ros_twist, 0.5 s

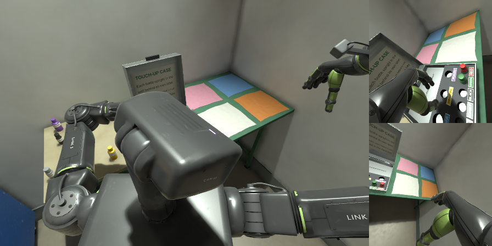R 315 -450 1197, 0 0 -100, 100 0 0, 96, tips 15 -12 123, 21 106 124, 4 106 125, -13 107 122, -28 104 102. L 454 -28 945, 6 -3 -100, -96 28 -7, 35, tips 15 -22 124, 24 -72 125, 6 -71 125, -10 -40 66, -21 -39 59. Base. Camera -129 -58 1497, 73 1 -68, 1 -100 -1

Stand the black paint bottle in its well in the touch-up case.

right_twist: {linear: {x: 0.000, y: 0.000, z: 0.000}, angular: {x: 0.00, y: 0.00, z: 0.00}}
right_gripper: {position: 0.096}
right_thumb: {thumb_x: 0.000, thumb_y: 0.000, thumb_z: 0.000}
right_index: {index_x: 0.000, index_y: 0.000, index_z: 0.000}
right_middle: {middle_x: 0.000, middle_y: 0.000, middle_z: 0.000}
right_ring: {ring_x: 0.000, ring_y: 0.000, ring_z: 0.000}
right_little: {little_x: 0.000, little_y: 0.000, little_z: 0.000}
left_twist: {linear: {x: 0.006, y: 0.196, z: 0.001}, angular: {x: 0.01, y: 0.02, z: 0.18}}
left_gripper: {position: 0.037}
left_thumb: {thumb_x: 0.000, thumb_y: 0.000, thumb_z: 0.000}
left_index: {index_x: 0.000, index_y: -0.002, index_z: 0.002}
left_middle: {middle_x: 0.002, middle_y: -0.002, middle_z: 0.000}
left_ring: {ring_x: 0.000, ring_y: 0.000, ring_z: 0.000}
left_little: {little_x: 0.000, little_y: 0.000, little_z: 0.000}
cmd_vel: {linear: {x: 0.000, y: 0.000}, angular: {z: 0.000}}
